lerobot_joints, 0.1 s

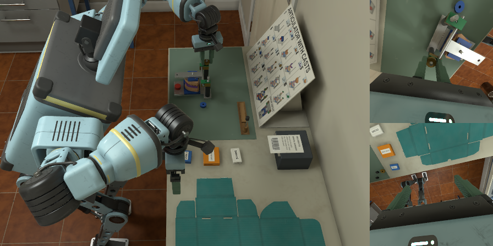R joints 26 128 28 119 132 -87 39, 375 -328 278, 0 0 -100, 0 -100 0, 110. L joints 139 56 -104 108 -80 88 153, 498 290 115, 1 -1 -100, -98 -21 0, 23. Torso joints 340. Base. Camera 397 -911 1206, 0 63 -78, 100 -2 -1
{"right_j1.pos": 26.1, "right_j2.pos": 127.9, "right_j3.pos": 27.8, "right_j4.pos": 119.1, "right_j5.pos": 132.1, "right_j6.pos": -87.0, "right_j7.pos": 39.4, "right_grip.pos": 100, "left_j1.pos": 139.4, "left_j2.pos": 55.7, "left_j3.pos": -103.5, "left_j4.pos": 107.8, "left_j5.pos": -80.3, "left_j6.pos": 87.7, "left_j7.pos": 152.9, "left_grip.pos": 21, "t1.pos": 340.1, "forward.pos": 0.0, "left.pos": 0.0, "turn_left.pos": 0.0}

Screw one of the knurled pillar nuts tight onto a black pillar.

{"right_j1.pos": 25.9, "right_j2.pos": 127.9, "right_j3.pos": 27.7, "right_j4.pos": 119.2, "right_j5.pos": 132.0, "right_j6.pos": -86.8, "right_j7.pos": 39.4, "right_grip.pos": 100, "left_j1.pos": 138.5, "left_j2.pos": 55.7, "left_j3.pos": -102.8, "left_j4.pos": 107.6, "left_j5.pos": -80.5, "left_j6.pos": 87.9, "left_j7.pos": 137.5, "left_grip.pos": 0, "t1.pos": 341.6, "forward.pos": 0.0, "left.pos": 0.1, "turn_left.pos": 0.0}
